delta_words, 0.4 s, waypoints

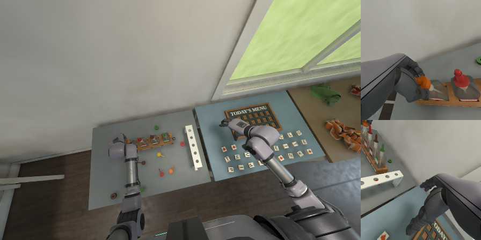R 285 698 197, 0 100 0, -60 0 80, 96, tips 15 -12 123, 26 105 124, 5 106 125, -16 106 122, -40 102 103. L -370 830 165, -1 100 -2, 59 -1 -81, 30, tips 16 -23 124, 22 -68 125, 5 -68 125, -12 -43 56, -28 -41 50. Base. Camera 1789, 0 93 36, 100 0 0

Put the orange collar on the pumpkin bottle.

R right 0 tipaway 0t500500500i500500500r500500500 L down 1 near 1 cw 56 close 15t501476493i499512497m500512496r500500500l500501501 B500500500
